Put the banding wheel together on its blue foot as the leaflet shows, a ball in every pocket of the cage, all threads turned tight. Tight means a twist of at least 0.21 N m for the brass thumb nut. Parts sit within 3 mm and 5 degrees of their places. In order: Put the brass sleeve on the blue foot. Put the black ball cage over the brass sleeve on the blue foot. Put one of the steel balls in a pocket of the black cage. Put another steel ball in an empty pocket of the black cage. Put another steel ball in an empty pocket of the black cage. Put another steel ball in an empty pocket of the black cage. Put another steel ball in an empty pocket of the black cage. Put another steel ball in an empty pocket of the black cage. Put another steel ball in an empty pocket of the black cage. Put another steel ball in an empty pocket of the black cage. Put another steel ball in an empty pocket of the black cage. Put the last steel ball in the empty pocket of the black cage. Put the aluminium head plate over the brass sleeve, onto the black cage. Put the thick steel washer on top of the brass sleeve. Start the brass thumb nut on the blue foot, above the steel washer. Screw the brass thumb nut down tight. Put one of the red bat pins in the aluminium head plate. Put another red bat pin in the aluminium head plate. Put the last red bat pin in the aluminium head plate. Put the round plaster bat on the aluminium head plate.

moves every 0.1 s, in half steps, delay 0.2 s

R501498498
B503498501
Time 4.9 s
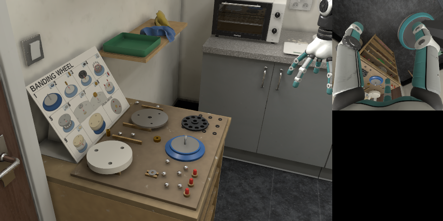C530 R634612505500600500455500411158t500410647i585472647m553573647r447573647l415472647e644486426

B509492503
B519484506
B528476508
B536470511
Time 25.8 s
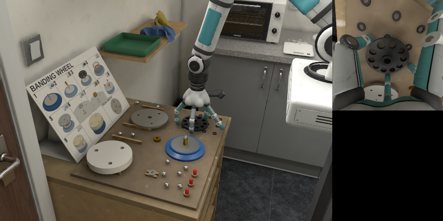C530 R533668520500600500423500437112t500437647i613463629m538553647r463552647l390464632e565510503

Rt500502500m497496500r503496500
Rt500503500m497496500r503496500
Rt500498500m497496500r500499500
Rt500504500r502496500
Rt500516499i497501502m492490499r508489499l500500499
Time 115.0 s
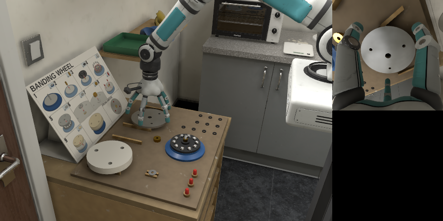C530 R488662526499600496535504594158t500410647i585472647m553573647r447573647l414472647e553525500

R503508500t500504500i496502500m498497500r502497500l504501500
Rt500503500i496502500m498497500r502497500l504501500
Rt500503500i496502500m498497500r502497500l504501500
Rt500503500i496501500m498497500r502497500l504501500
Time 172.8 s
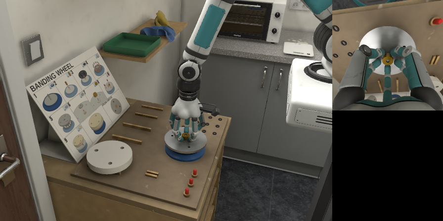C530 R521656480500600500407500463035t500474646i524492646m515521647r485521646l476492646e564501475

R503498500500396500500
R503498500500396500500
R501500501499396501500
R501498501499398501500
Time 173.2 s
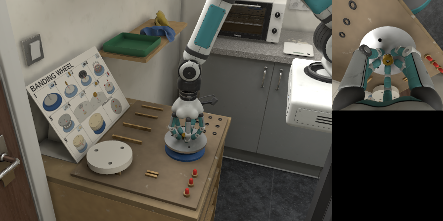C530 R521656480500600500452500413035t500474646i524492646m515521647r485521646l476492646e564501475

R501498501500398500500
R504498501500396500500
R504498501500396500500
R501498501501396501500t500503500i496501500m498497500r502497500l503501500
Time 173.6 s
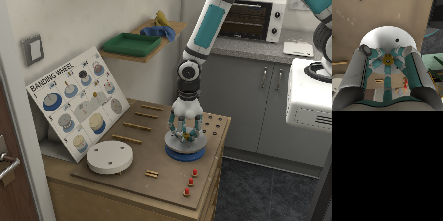C530 R521656480500600500527500404035t500474646i524492646m515521647r485521646l476492646e564501475

R501498501500396500500t500504500m497496500l504501500
R503498500500424500500t500504500i495501500m497496500r503496500
R501498501499466501500t500504500i495501500m497496500r503496500l504501500
Rt500504500i495502500m497496500r503496500l504501500
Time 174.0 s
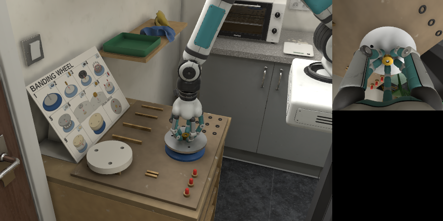C530 R521656480500600500588500452031t500477646i522493647m513519647r486519646l478493646e564501475

Rt500504500i495502500m500499500r500500499l504501500
Rt500501500i498501499m499498499r501498499l501500500
R504500501500528500500t500506496i490503494m493490494r507490494l509503495
R504500501500570500500t500512493i482506489m488483489r512483490l517506490
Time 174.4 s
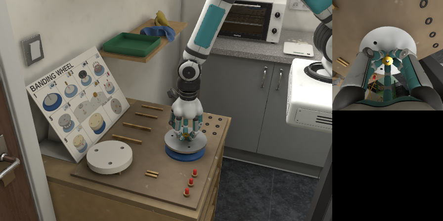C530 R521656480500600500594500466025t500480647i518494647m512516648r487517647l481494647e564501475

R503498500500596500500t500515491i478508485m486480485r515480486l522507486
R501498501500604500500i479509486m486482486r514481486
R501498501500606500500r512481487
R501496501500606500500l521506487
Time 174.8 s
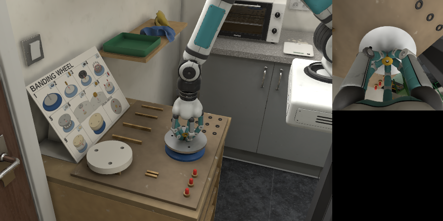C530 R521656480500600500570500429021t500481646i516493646m510514646r489516646l482494646e564501475

R501496501500604500500r511480487
R500496503500604500500
R500496503500604500500
R500496503500604500500
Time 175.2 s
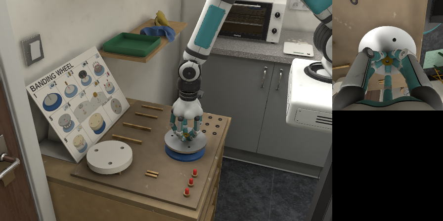C530 R521656480500600500488500401021t500482645i516493646m510514646r489516646l482494646e564501475

R500496503500604500500i480510487
R501496504500604500500
R501496504500606500500
R501496504500606500500
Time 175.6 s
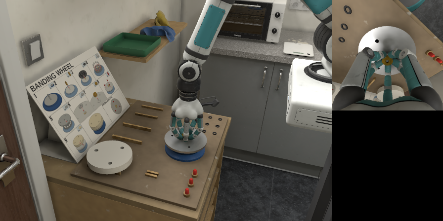C530 R521656480500600500428500431021t500482646i516493646m510514646r489516646l482494646e564501475

R501496504500604500500
R503496503500604500500i480510486r510480487l521505487
R503496503500604500500
R503496503500604500500
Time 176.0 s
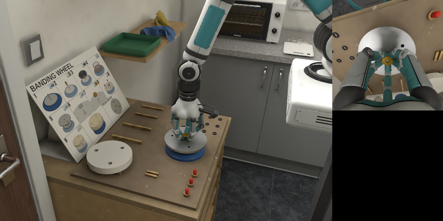C530 R521656480500600500400500503021t500482646i516494646m510514646r490516646l482494646e564501475

R504496504500604500500
R504496504500604500500
R504496504500606500500
R504496504500606500500
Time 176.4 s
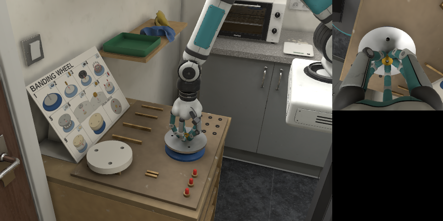C530 R521656480500600500432500573021t500481646i516494646m510514646r489516646l482494646e564501475

R503496503500604500500
R504496501500604500500
R504496501500604500500i480511487m488482487l521507487
R504496501500604500500
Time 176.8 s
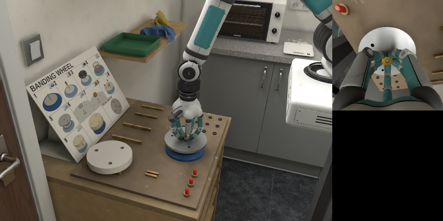C530 R521656480500600500515500599021t500481646i516494646m510514646r489515646l482493646e564501475

R504496501500604500500
R504496501500604500500
R504496501500606500500
R504496501500592500500
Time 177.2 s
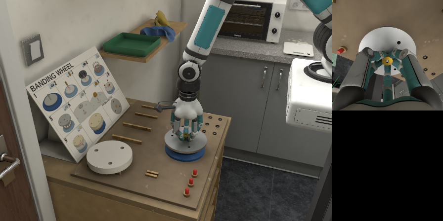C530 R521656480500600500581500559021t500481646i516494646m510514646r489515646l482494646e564501475

R503496500500552500500
hold
hold
R503496500499496501500t500513493i482509488m489484489r510482489l519507488
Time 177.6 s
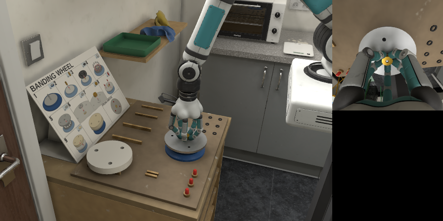C530 R521656480500600500599500511021t500481646i516494646m510514646r489516646l482494646e564501475

R503494500499494501500t500506497i492505495m495492495r504491495l509503495
R503496500500496500500t500499500i500499500m500499500r501500500l500500501
R503496500500490500500m501500500r500501500l499500500
R503496500500454500500i501500500m501500500
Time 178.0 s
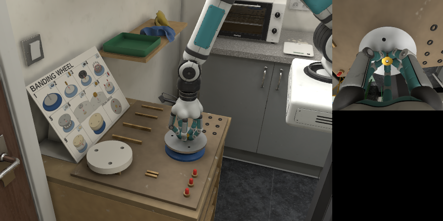C530 R521656480500600500599500512022t500481646i517494646m510515646r488516646l482493646e564501475

R501498501500416500500t500500499m500500499r500500499l499500499
R501498501500400500500t500499499i501500499m501501499r499501499l498500499
R503498503500398500500t500496500i503499499m502502499r498503500l496499500
R504498501500396500500t500497500m502502499r498503500
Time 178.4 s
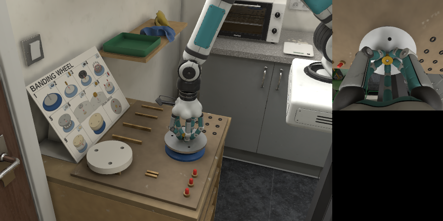C530 R521656480500600500590500545025t500479646i519493647m511517647r488517646l480493646e564501475

R503498500499396501500t500499500m501502500l498500500
R501498501499396501500i503499500m502502500r499501500
R501498501500396500500t500499500
R501498501500396500500t500499501
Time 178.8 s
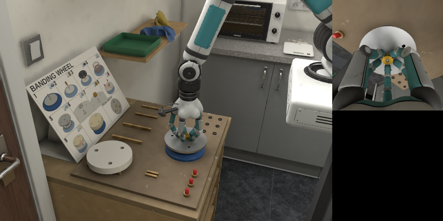C530 R521656480500600500532500595031t500476646i521493646m513519646r486519646l477492646e564501475

R501498501500396500500m501501501l499500501
R504498501500396500500t500499501
R504498501500396500500r500501500
R501498501500396500500
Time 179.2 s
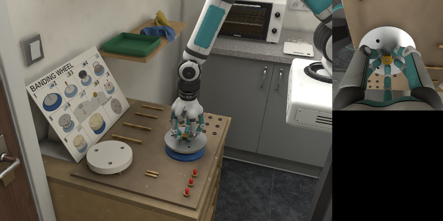C530 R521656480500600500455500589033t500475646i524492646m514520646r486520646l476492646e564501475

R501498501500396500500
R503498500500396500500
R503498500500396500500
R501498501500396500500
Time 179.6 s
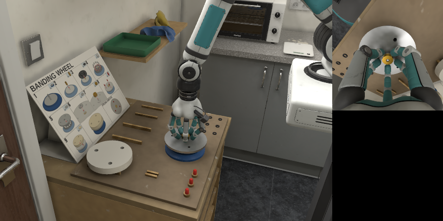C530 R521656480500600500402500522035t500475647i524492646m515521647r486521646l476492647e564501475

R501498501500396500500
R503498503500396500500
R504498501500396500500
R503498500500396500500
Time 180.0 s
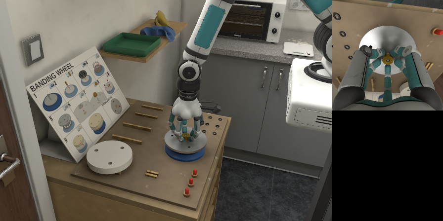C530 R521656480500600500416500446035t500475647i524492646m515521647r486521646l476492647e564501475

R501498501500396500500
R501498501500396500500
R503500500500396500500
R503500500500396500500
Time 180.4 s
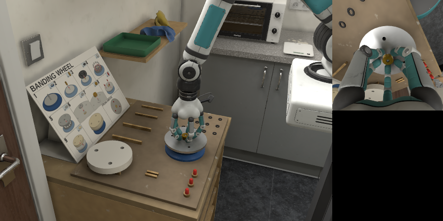C530 R521656480500600500470500405035t500475647i524492646m515521647r486521646l476492647e564501475

R503498503500396500500
R503496503499396501500t500501500m499499500l501500500
R503498500499396501500t500505500i497501501m497496500r502497501l505501500
R503498500500396500500t500506500m497495500l505502500
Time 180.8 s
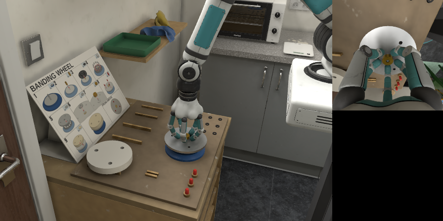C530 R521656480500600500555500417035t500475647i524492646m515521647r486521646l476492647e564501475

R501498501500422500500t500506500i496502500m497495500r502496500l506502500
R501498501500466500500i494502500m496495500r503495500l506502500
R504498501500492500500t500500499m499499499r503495499l506502499
Ri495502500r501499499l501500499
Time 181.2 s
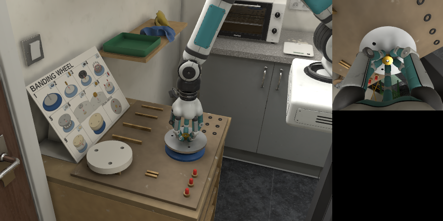C530 R521656480500600500593500464026t500480647i521493647m512517647r487518647l480494647e564501475

Rt500505498i496501498m497495497r503497498l506502497
R503500503500528500500t500515493i484506490m488483490r511486490l519507489
R501500501500570500500t500522488i473509480m482475481r517476481l529511480
R503498500500594500500i475509482m483476482r516477482
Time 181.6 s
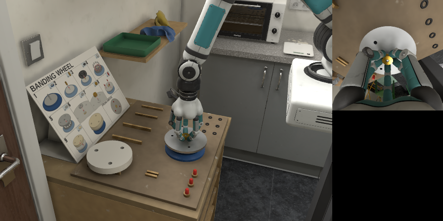C530 R521656480500600500595500467025t500480647i518494648m512517647r488516647l481493648e564501475

R504498501500600500500t500522487i472509480m481474479r517474480l530510478
R503498503500602500500t500524485i469510476m480471475r518472477l533511475
R501498501500602500500t500525484i468511475m480470474r519471475l534512474
R501498501500602500500
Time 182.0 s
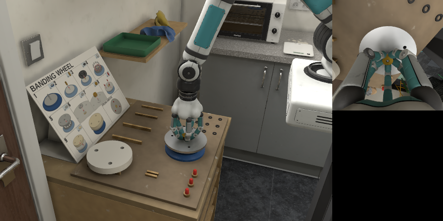C530 R521656480500600500557500418021t500482646i516494646m510516647r490516646l483494647e564501475

R501496501500602500500
R501496501500602500500
R501496501500602500500
R501496501500602500500
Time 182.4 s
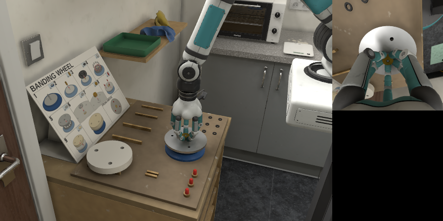C530 R521656480500600500484500401020t500482646i517495646m510516647r490515646l484494647e564501475

R501496501500602500500
R501496501501602501500i467510474m481469474r517471476l532513474
R501496501501602501500
R501496501500602500500
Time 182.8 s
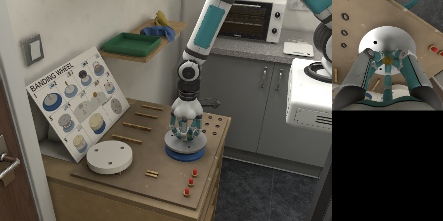C530 R521656480501600500419500441020t500482646i517495646m510516647r490515646l484494647e564501475

R501496501499602501500
R503496503500602500500
R503496503500602500500
R501496501500576500500
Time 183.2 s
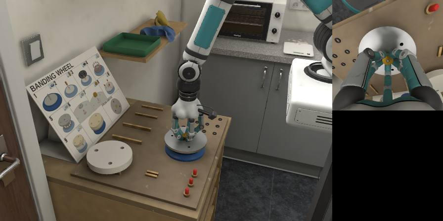C530 R521656480500600500403500523020t500482646i517494646m510516647r490515646l484494647e564501475

R503496503500534500500
hold
hold
R503496503500542500500
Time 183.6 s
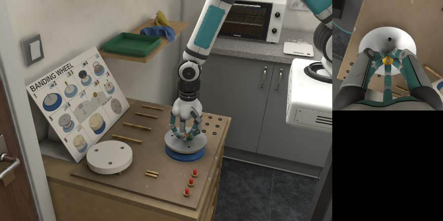C530 R521656480500600500422500563020t500482646i517494646m510516647r490515646l484494647e564501475

R503496503500586500500
R503496503500602500500
R503496503500600500500
R503496503500568500500i467512473m482469474r516471476l532514474
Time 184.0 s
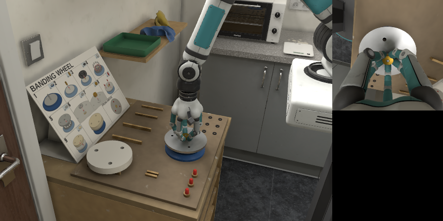C530 R521656480500600500446500584020t500482646i517494646m510516647r490515646l484494647e564501475

hold
R503496503501506501500
hold
R503496503500498500500
